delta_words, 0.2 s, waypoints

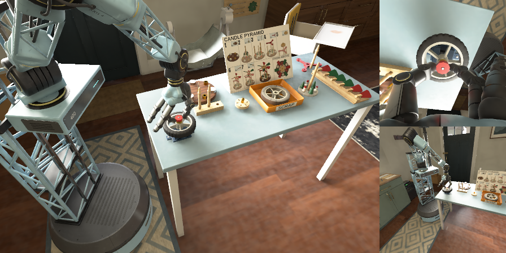R -69 689 761, 0 100 0, -88 0 -47, 29, tips 0 -27 175, 30 120 162, 0 25 178, -30 122 158. Base. Camera 803, -2 70 71, 100 3 0

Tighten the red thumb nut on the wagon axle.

R right 0 cw 9 close 17t500526489i500494505m500459479r500492506 B500500500
